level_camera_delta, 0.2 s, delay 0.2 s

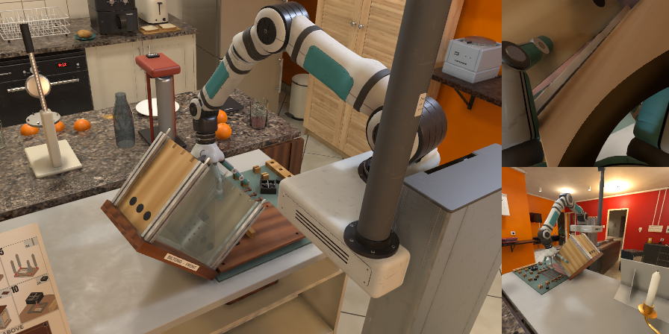R -95 806 1155, 6 96 -26, -52 25 82, 126, tips 0 -72 147, 113 -37 129, 42 57 147, -42 57 147, -113 -37 129. Base. Camera 935, 2 53 85, 100 -5 0

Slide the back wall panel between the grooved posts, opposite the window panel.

R501509498508498495485t500514501i500500500m500500500r500500500l499500499 B500500500
